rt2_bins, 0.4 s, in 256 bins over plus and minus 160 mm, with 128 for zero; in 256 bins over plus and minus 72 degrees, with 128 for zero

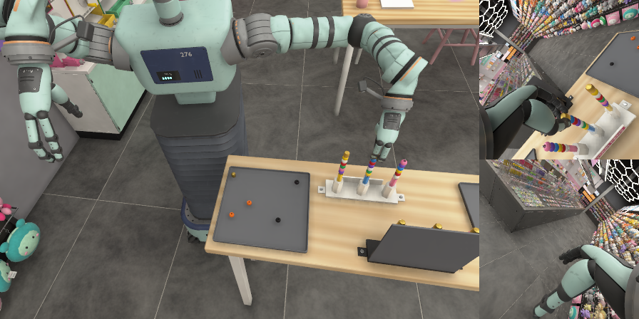R 527 -84 1251, 0 0 -100, 100 0 0, 81, tips 13 -10 103, 18 89 104, 3 90 105. L 384 523 989, 0 0 -100, -97 23 0, 6, tips 13 -30 104, 20 -49 105, 6 -48 105. Base. Camera 866 249 1592, -62 -9 -78, -3 100 -9

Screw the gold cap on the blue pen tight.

0 128 128 128 128 128 128 0 128 128 128 128 128 128 128 128 128 130 128 128 127 128 51 255 128 130 129 128 126 129 128 126 129 128 128 128
